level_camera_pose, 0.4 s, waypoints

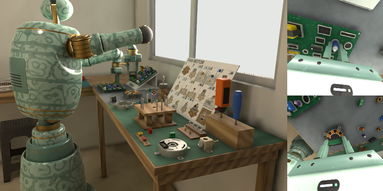R -73 239 1580, 0 100 0, 99 0 16, 43. L -194 341 1753, 0 100 1, 34 1 -94, 20. Base. Camera 389, 0 24 97, 100 1 0
R482560645500600500599500516043 L451585688500600501534501406020 B500500500

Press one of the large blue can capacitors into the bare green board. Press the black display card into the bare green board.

R482560645500600501599500516033 L451589688500600501534501406001
